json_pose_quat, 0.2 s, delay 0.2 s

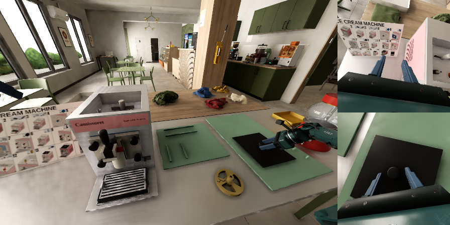R 465 -656 43, 49 30 -82, 52 -85 0, 61. L 512 380 413, 64 0 -77, 0 -100 0, 45. Base. Camera 118 -19 532, 85 -18 -50, -20 -98 0
{"right": {"position": [0.465, -0.656, 0.043], "rotation": [0.083, -0.918, -0.259, -0.288], "gripper": 0.061}, "left": {"position": [0.512, 0.380, 0.413], "rotation": [0.000, -0.940, 0.001, -0.341], "gripper": 0.045}, "base": [0.000, 0.000, 0.000]}

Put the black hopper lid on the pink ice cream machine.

{"right": {"position": [0.469, -0.654, 0.038], "rotation": [0.083, -0.918, -0.259, -0.289]}, "left": {"rotation": [0.001, -0.940, 0.000, -0.342]}}
